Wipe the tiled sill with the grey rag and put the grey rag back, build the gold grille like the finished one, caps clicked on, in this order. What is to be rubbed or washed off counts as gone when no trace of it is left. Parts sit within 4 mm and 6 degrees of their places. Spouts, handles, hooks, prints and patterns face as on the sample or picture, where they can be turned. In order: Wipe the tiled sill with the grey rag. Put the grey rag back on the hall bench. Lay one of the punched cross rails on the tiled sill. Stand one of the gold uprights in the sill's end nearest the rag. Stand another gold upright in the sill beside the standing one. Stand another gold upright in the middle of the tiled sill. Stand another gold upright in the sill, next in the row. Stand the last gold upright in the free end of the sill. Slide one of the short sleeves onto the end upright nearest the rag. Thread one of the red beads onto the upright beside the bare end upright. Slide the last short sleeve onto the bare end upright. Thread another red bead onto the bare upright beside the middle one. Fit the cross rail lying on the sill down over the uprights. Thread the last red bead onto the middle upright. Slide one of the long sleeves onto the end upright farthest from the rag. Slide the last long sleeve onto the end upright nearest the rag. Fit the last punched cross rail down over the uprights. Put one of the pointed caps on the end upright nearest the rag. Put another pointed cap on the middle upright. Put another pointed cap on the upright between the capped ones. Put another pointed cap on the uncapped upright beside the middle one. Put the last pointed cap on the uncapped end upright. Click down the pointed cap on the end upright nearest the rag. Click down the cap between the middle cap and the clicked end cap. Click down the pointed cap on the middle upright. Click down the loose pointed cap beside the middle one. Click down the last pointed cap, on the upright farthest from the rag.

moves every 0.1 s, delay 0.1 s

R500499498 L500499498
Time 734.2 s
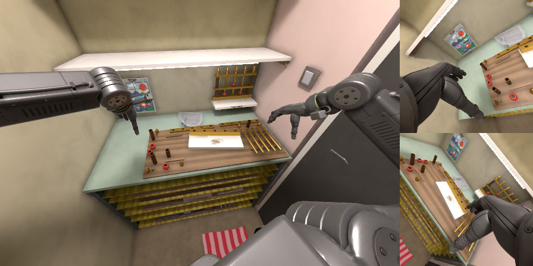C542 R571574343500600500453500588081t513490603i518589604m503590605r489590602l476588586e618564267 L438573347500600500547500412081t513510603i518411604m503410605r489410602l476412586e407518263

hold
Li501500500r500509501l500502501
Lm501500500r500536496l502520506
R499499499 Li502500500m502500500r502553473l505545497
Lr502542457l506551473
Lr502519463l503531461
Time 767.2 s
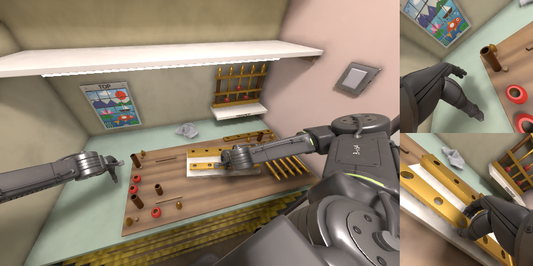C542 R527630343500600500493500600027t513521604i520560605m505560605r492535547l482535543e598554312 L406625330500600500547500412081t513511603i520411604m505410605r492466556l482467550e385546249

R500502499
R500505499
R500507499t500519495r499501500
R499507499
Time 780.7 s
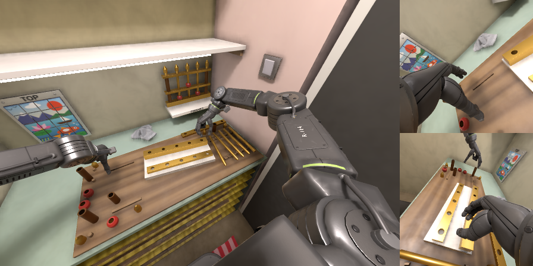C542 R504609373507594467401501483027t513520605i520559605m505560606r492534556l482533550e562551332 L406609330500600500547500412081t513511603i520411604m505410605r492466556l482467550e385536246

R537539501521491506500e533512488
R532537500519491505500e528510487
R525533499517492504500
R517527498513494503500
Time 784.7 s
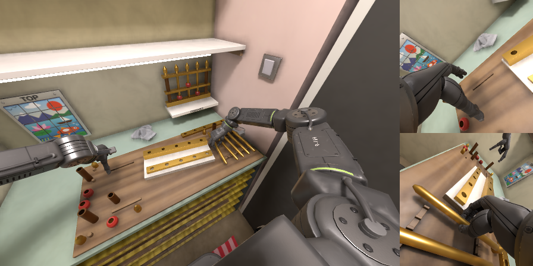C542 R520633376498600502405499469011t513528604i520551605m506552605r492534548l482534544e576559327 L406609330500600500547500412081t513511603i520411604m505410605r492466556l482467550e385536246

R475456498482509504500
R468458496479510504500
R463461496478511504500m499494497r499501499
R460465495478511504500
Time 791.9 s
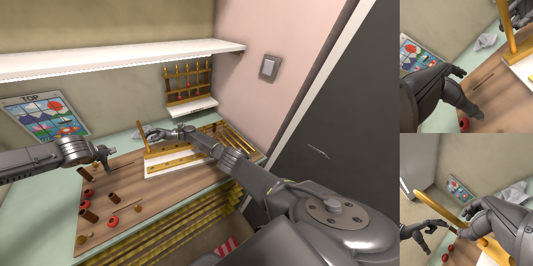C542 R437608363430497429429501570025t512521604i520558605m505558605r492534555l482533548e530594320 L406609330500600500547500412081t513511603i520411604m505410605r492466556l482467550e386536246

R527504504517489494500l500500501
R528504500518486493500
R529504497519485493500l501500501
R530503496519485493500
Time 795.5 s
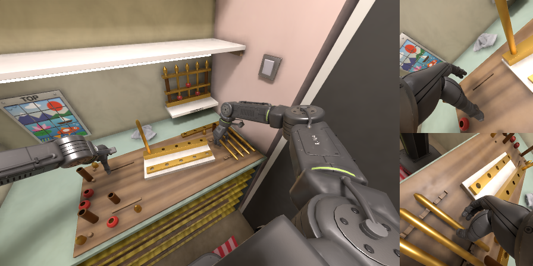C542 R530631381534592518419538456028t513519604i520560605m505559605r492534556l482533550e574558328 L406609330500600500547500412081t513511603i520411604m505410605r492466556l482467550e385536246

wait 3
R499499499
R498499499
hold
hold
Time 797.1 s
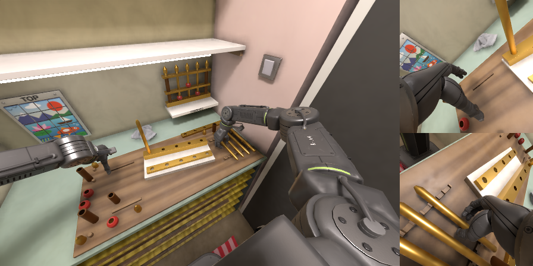C542 R532637382534592519419539456028t513519604i520560605m505559605r492534556l482533550e572560328 L406609330500600500547500412081t513511603i520411604m505410605r492466556l482467550e385536246

hold
Rt500502500i500498500m500497500
R500499499t500508500i500492500m500491500
Rt500505500i500495500m500496500
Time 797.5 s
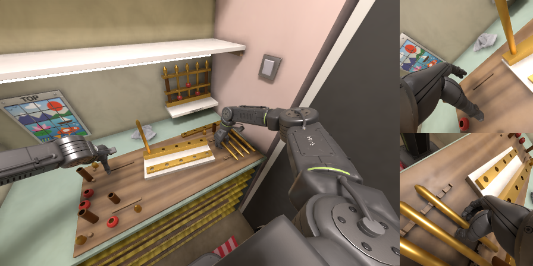C542 R532637382534592519419539456027t513519604i520559605m505559605r492534556l482533550e572560328 L406609330500600500547500412081t513511603i520411604m505410605r492466556l482467550e385536246

Rt500506499m500498499r500500499l500500499
Rt499500500i500498500m500497500r500501500l500499500
Rt500502500i500496500m500495500r500501500l500500501
Rt500502500i500496500l500500501
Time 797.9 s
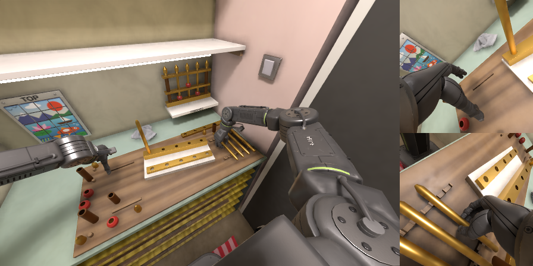C542 R532637382534592519419539456015t513525604i520553605m505553605r492534555l482532550e572560328 L406609330500600500547500412081t513511603i520411604m505410605r492466556l482467550e385536246

Rt500504500i500498500m500501499
Rt500503499m500497498r500499500l500500499
Rt501508498i499496499m500494498r500500498l500500498
Rt501512496i499493497m500492497l501500498
Rr500500497l501500498
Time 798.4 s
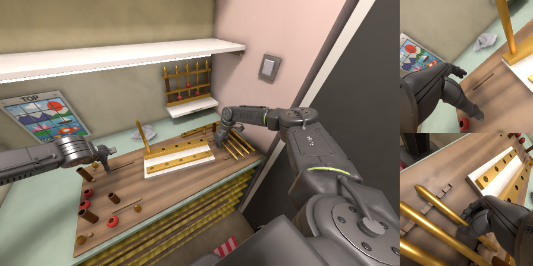C542 R532637382534592519419539456013t513526604i520552606m505552605r492534555l482533549e572560329 L406609330500600500547500412081t513511603i520411604m505410605r492466556l482467550e385536246

R500498499t501512496i499493498m499492497l501501498
R500493499r500500498l501500498
R499485499r500500498l500500498
R494475498497504502500r500500498l500500498
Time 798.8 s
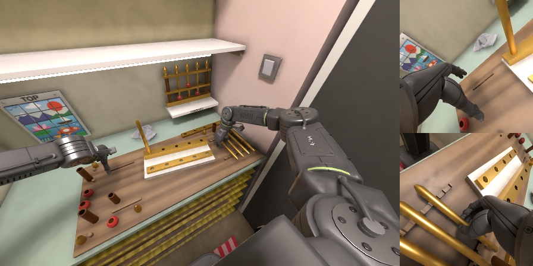C542 R532636382534592519419539456011t513527604i520551605m505551605r492534552l483533547e572560328 L406609330500600500547500412081t513511603i520411604m505410605r492466556l482467550e385536246

R488467498493508504500
R478463497490513506500r500500498l500500498
R470463496487516508500
R464465495486517509500
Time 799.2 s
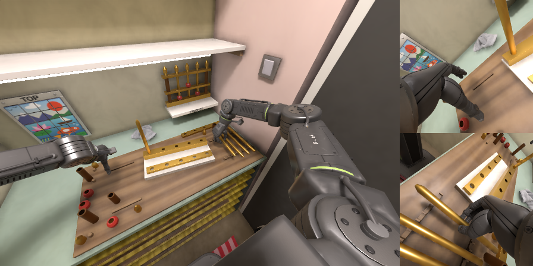C542 R528627381531595509414532461011t513526604i520550605m505550605r492534550l482533544e572557329 L406609330500600500547500412081t513511603i520411604m505410605r492466556l482467550e385536246

R462467495485518509500r500501498l500501499
R462469495484518509500
R462471494484518509500e477498508
R463473494484518510500e479499507
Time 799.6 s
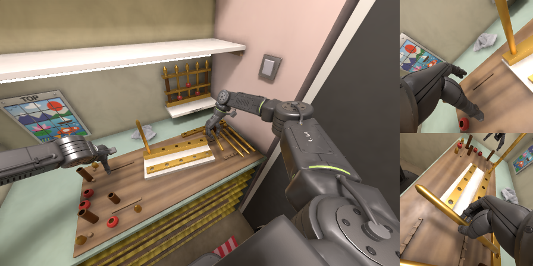C542 R516617379522597488405518475011t513526604i520550605m505550605r492535548l482534543e566556331 L406609330500600500547500412081t513511603i520411604m505410605r492466556l482467550e385536246

R463474494484518510500e482499504
R464475494484517510500e483501503
R465476494484517510500e483502505
R466478494484517510500m500494497r500501499l500501500
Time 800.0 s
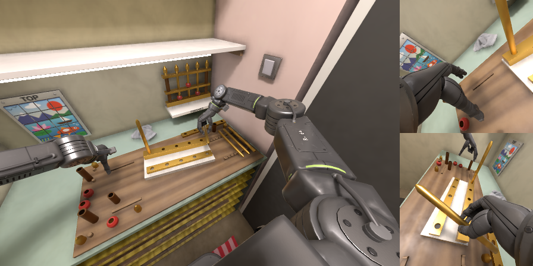C542 R504609377507594468400505492011t513526604i520550605m505550605r492535548l482534543e561556332 L406609330500600500547500412081t513511603i520411604m505410605r492466556l482467550e385536246

R467479494483517510500
R467480493483517510500
R468481493483517510500
R469483493484517510500
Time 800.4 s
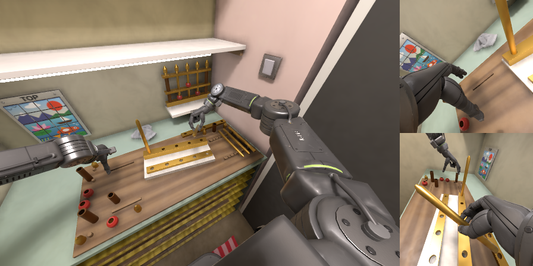C542 R492602375490586451401495511011t513526604i520550605m505550605r492536547l482535543e558556333 L406609330500600500547500412081t513511603i520411604m505410605r492466556l482467550e385536246

R469483493484517511500
R469484493483517511500
R470485493483517511500e501517498
R471487493483516511500e501521497
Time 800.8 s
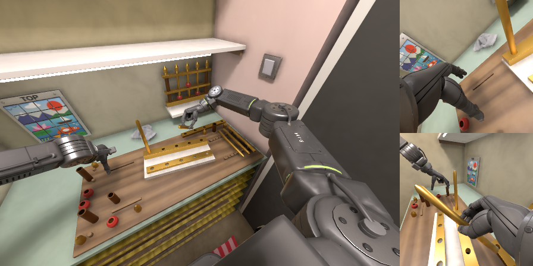C542 R483597373473576441405488529011t513527604i520550605m505550605r492536547l482535543e558559333 L406609330500600500547500412081t513511603i520411604m505410605r492466556l482467550e385536246

R471488493483516511500e501525496
R472489493483516511500e502526495
R472490492483516511500e502527494
R472491492483516511500e501529493
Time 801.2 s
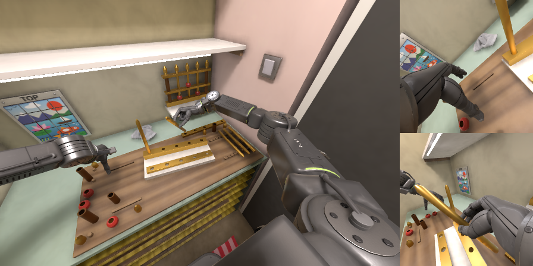C542 R472592371452558434414485549011t513527604i520550605m505550605r492536547l482535543e559565332 L406609330500600500547500412081t513511603i520411604m505410605r492466556l482467550e385536246

R472493492483516511500e499531491
R473495492483516511500e498533490
R474498492483516512500e497532490
R475502491483516512500e497531489
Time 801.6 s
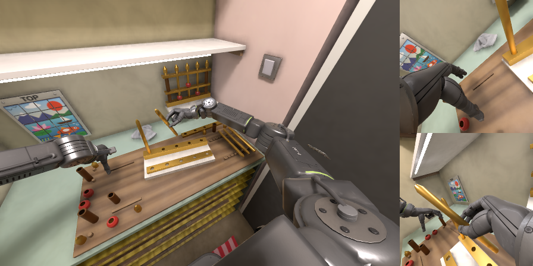C542 R462590369435539435426487566011t513527604i520550605m505550605r492536547l482535543e560575329 L406609330500600500547500412081t513511603i520411604m505410605r492466556l482467550e385536246

R476507492483516512500e495533487
R479513492483516511500e494534485
R484517493483515511500e494536483
R489518494485513510500e494534482
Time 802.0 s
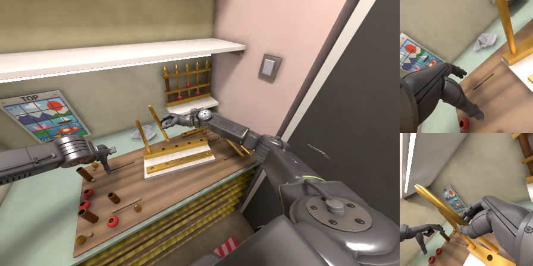C542 R454592367420518442440492580011t513527604i520550605m505550605r492536547l482535543e559585325 L406609330500600500547500412081t513511603i520411604m505410605r492466556l482467550e385536246

R494518496488511509500e495530483
R498514497491508506500e496522486
R499510498494506504500e497515490
R500505498
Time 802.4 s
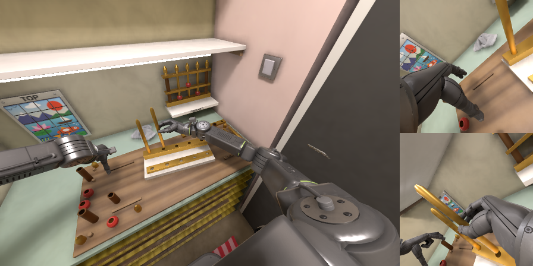C542 R452596366414504450450498586011t513527604i520550605m505550605r492536547l482535543e558594320 L406609330500600500547500412081t513511603i520411604m505410605r492466556l482467550e385536246

R500503498498502501500
R500500499m500494498r499501500
hold
hold
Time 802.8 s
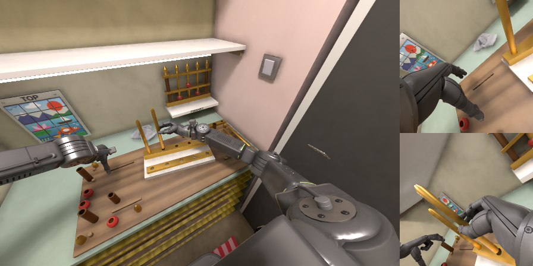C542 R451598366412501453453500588011t513527604i520550605m505551605r491536547l482535543e558597318 L406609330500600500547500412081t513511603i520411604m505410605r492466556l482467550e385536246

R500502499
R499505499
R499507499
R499507499
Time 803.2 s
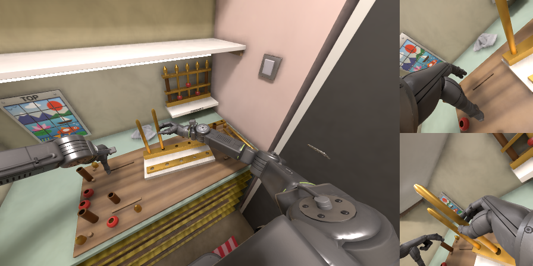C542 R451599366412501453453500588011t513527604i520550605m505551606r491536547l482535543e558597318 L406609330500600500547500412081t513511603i520411604m505410605r492466556l482467550e385536246

R500506499
R500505499
R501504499
hold
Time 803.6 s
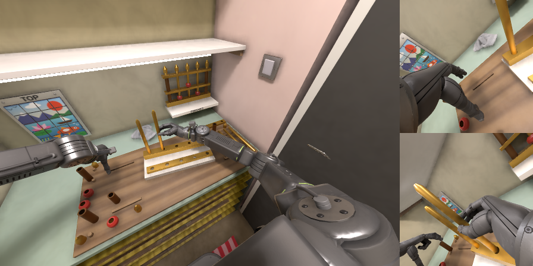C542 R451601366412501453453500588011t513527604i520551605m506551606r491536547l482535543e557598318 L406609330500600500547500412081t513511603i520411604m505410605r492466556l482467550e385536246

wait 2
R500501499
Rt498512496i498493497
hold
R500499499
R500497499
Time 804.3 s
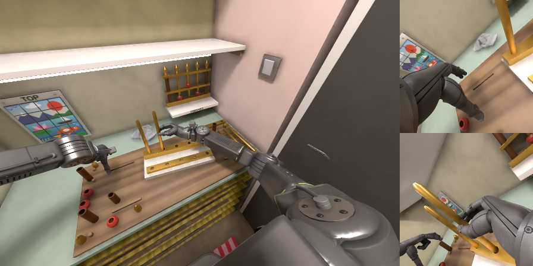C542 R451601367412500453453500588011t514527604i520550605m506551606r491536547l482535543e556599318 L406609330500600500547500412081t513511603i520411604m505410605r492466556l482467550e385536246

R501496499
R503495499
hold
hold
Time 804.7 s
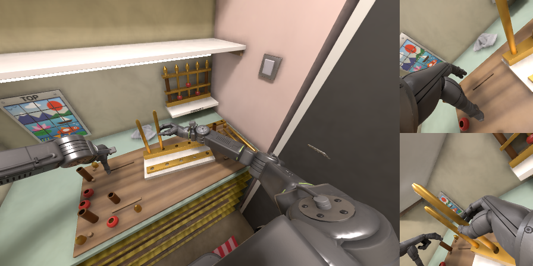C542 R451600366412501453453501588011t513527604i519550605m505551606r491536547l482535543e557598318 L406609330500600500547500412081t513511603i520411604m505410605r492466556l482467550e385536246

hold
hold
hold
R501499498500500499500
R501498498499500497500
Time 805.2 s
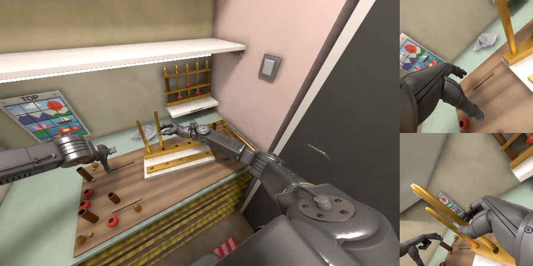C542 R452600366412501453453500588011t513527604i519550605m505551606r491536547l482535543e558598318 L406609330500600500547500412081t513511603i520411604m505410605r492466556l482467550e385536246

R501498498499500496500
R501499498499500495500
R501502498
R500503498
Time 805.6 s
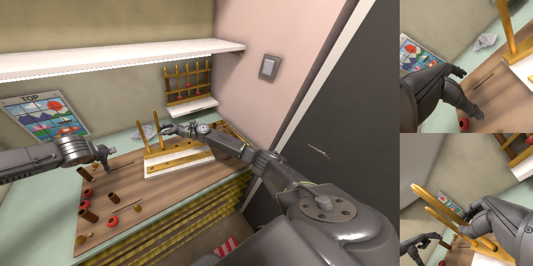C542 R452600366412503453453503588011t513527604i519550605m505551606r491536547l482535543e559596319 L406609330500600500547500412081t513511603i520411604m505410605r492466556l482467550e385536246

R500504498i500494498
R500504499
hold
hold
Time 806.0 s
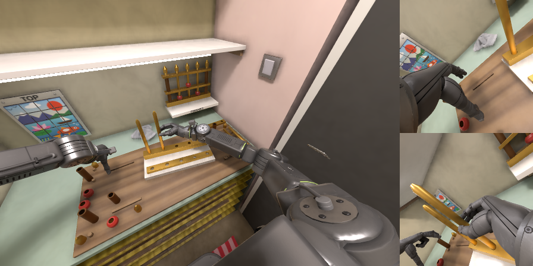C542 R452601366412505452453504588011t513527604i520550605m506551606r491536547l482535543e559595319 L406609330500600500547500412081t513511603i520411604m505410605r492466556l482467550e385536246

hold
hold
R500503499
R500507499500500499500
R499512499499500499500
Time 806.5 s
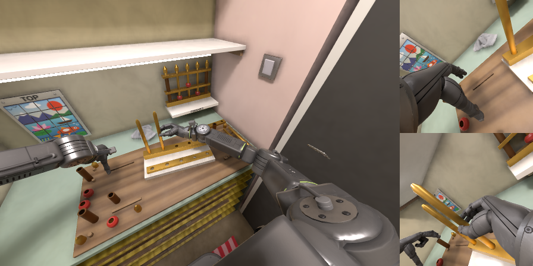C542 R452602366412505453453504588011t513527604i520550605m506551606r491536547l482535543e559596319 L406609330500600500547500412081t513511603i520411604m505410605r492466556l482467550e385536246

R499515499499500498500
R499514499
R500511499t500509498i499496499m500495498
R500506499500500499500t500503499i500499499m500498499
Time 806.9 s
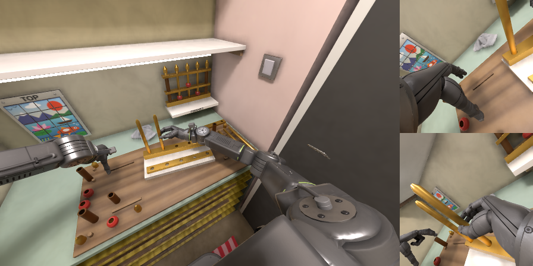C542 R452606366412506452453506588011t513527604i520550605m506551606r491536547l482535543e558597318 L406609330500600500547500412081t513511603i520411604m505410605r492466556l482467550e385536246

R500503499t500499500i500501500m500501500
Rt500499500m500501500
Rt500499500i500502500m500502500
Rt500498500i500503500m500502500
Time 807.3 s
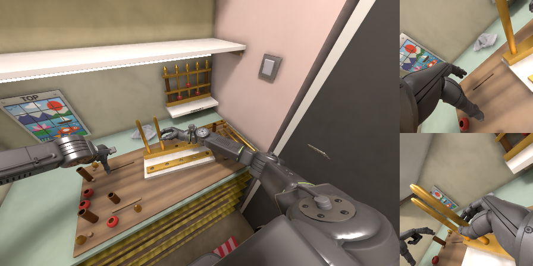C542 R451608366412507452453506588015t513525604i521551605m506552606r491536547l482535543e557598318 L406609330500600500547500412081t513511603i520411604m505410605r492466556l482467550e385536246

Rt500495500i500506500m500506500r500499501l500500501
Rt500496500r500500503l500500502
Rt500498500m500504499r500499504l501498504
Ri499502500r501497504l500499502
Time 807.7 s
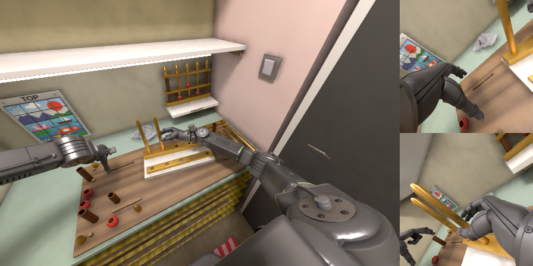C542 R451608366412507452453506588024t512521604i521557605m506557606r491536548l481535544e557598318 L406609330500600500547500412081t513511603i520411604m505410605r492466556l482467550e385536246

R502499499r500498503l501499504
R506498502r500499504
R512498505t500499500i500501500m500501500r500501503l501499502
R520499509503497498500r500500502l500500501
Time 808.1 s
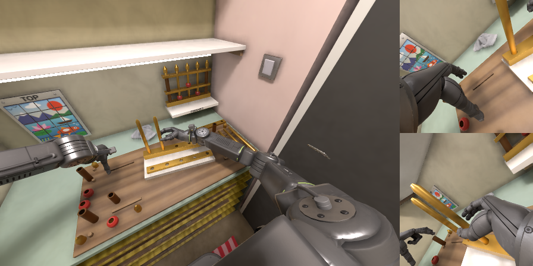C542 R452608367412507452453506588026t512520604i520558605m506559605r492533553l482533548e557598318 L406609330500600500547500412081t513511603i520411604m505410605r492466556l482467550e385536246

R526500512506494496500r500500501l500500501e505490506
R526502512510490494500l500500501e501486510
R523504510514487492500
R521504508516485490500
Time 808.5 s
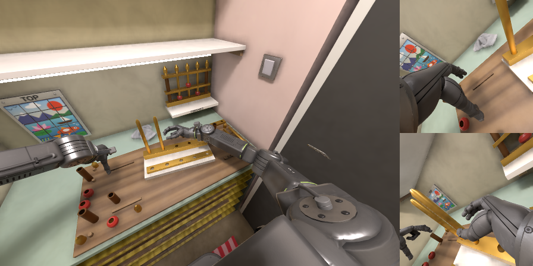C542 R458608370414511450450504586027t512520604i520559605m506560605r492534555l482533550e559595319 L406609330500600500547500412081t513511603i520411604m505410605r492466556l482467550e385536246

R520504506517484489500
R521504504517484489500
R522503504517484490500
R523502503517483490500
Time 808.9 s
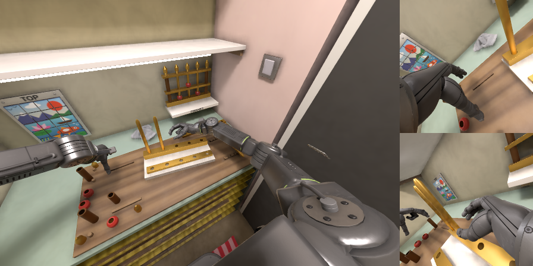C542 R465611372427531439435495576027t512520604i520559605m506560605r492534555l482533550e558590323 L406609330500600500547500412081t513511603i520411604m505410605r492466556l482467550e385536246

R524501503517483490500
R524501502517483490500
R525501502517483490500
R525500501517483490500
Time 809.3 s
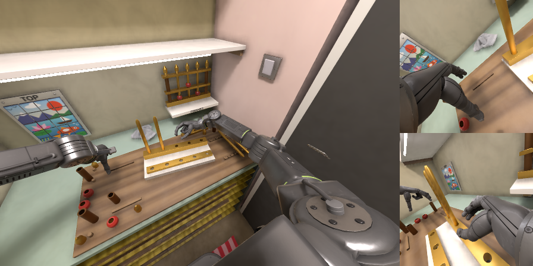C542 R473612373443550435421490561027t512520604i520559605m506560605r492534555l482533550e556585326 L406609330500600500547500412081t513511603i520411604m505410605r492466556l482467550e385536246

R526500501517483490500
R527499501517483490500
R527499501517483490500e498480508
R528500501516482490500e498476508
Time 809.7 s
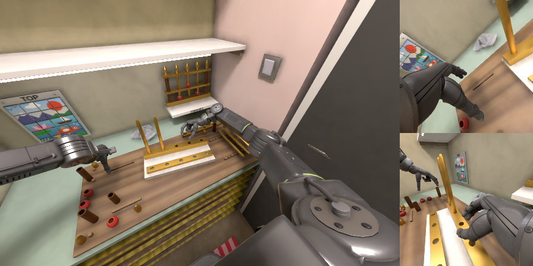C542 R482613374461567437411489543027t512520604i520559605m506560605r492534555l482533550e555580328 L406609330500600500547500412081t513511603i520411604m505410605r492466556l482467550e385536246

R529500501517482490500e501474509
R530500501516482490500e502475507
R531500501516482490500e505476505
R532500501516482490500e506476504
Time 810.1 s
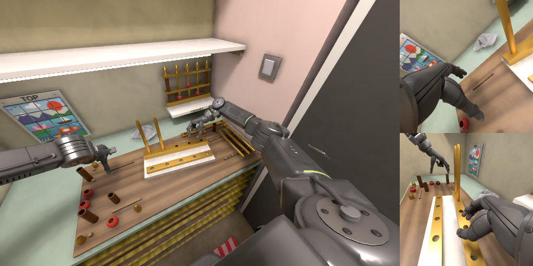C542 R492614376481581445403493523027t512520604i520559605m506560605r492534555l482533550e556573330 L406609330500600500547500412081t513511603i520411604m505410605r492466556l482467550e385536246

R532501501516482491500e508477502
R533501501516482491500e510477501
R534502501516482491500e511478501
R535503502516482491500e512478499
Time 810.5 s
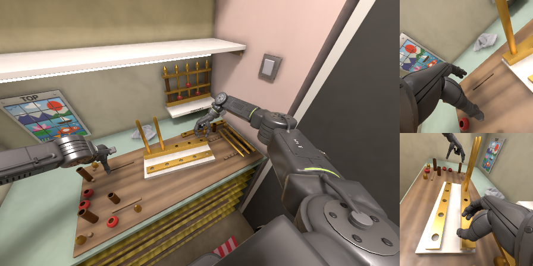C542 R502615377499591459400500503027t512520604i520559605m506560605r492534555l482533550e560565332 L406609330500600500547500412081t513511603i520411604m505410605r492466556l482467550e385536246

R537504502516482490500e512479500
R538506503516482490500e513481498
R539508504515482490500e513485496
R540510504515481491500
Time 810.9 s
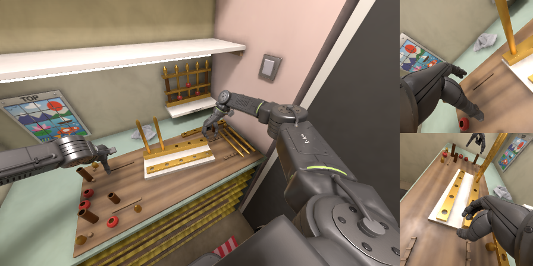C542 R513617378513596474401510487027t512520604i520559605m506560605r492534555l482533550e565558331 L406609330500600500547500412081t513511603i520411604m505410605r492466556l482467550e385536246

R541512505515481491500
R541516507515481491500
R539520507515482491500
R533523507513484492500
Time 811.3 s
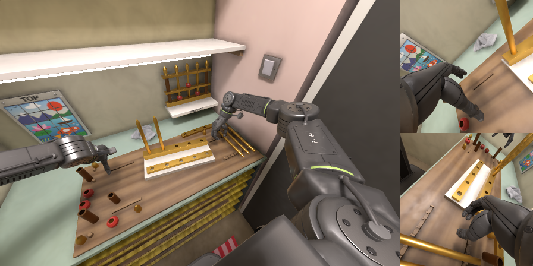C542 R528621382527596498409525468027t512520604i520559605m506560605r492534555l482533550e571556329 L406609330500600500547500412081t513511603i520411604m505410605r492466556l482467550e385536246

R527523506511487493500
R518520504508490495500
R511515502506493496500
R506509500
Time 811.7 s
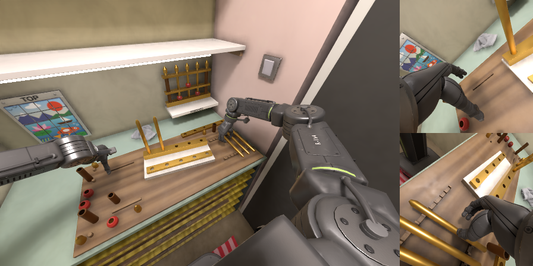C542 R537629385533593515417536458027t512520604i520559605m506560605r492534555l482533550e574558328 L406609330500600500547500412081t513511603i520411604m505410605r492466556l482467550e385536246

R503503499502498499500
R501500499
hold
hold
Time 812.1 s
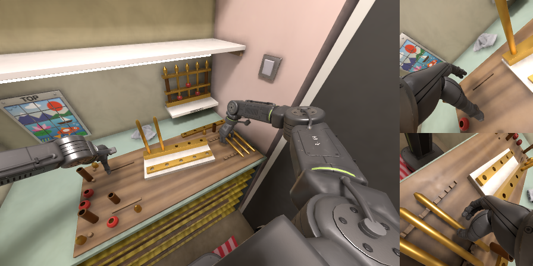C542 R539631385534592519419539456027t512520604i520559605m506560605r492534555l482533550e574559328 L406609330500600500547500412081t513511603i520411604m505410605r492466556l482467550e385536246

R501502499
R502506500
R504512501
R505515502
R504515502
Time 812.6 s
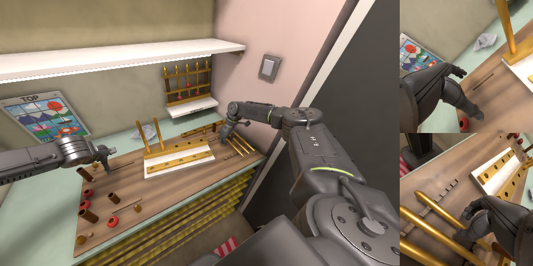C542 R540634386534592519419539456027t512520604i520559605m506560605r492534555l482533550e574560328 L406609330500600500547500412081t513511603i520411604m505410605r492466556l482467550e385536246

R503511501
R502506500
hold
hold
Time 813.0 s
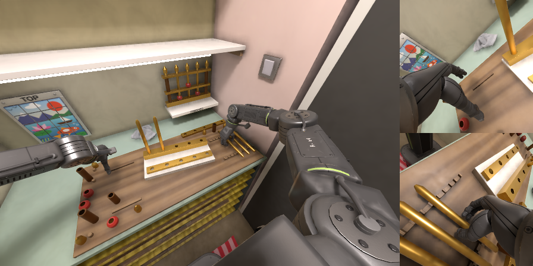C542 R541637387534592519419539456027t512520604i520559605m506560605r492534555l482533550e572562328 L406609330500600500547500412081t513511603i520411604m505410605r492466556l482467550e385536246

Rt500502500i500499500m499498500
Rt500508500i500493500m499492500
Rt500506500m500494500
Rt501505499i500499500m500498499r500500499l500500499
Rt501500500i500499500m500499500r500501500l501500500
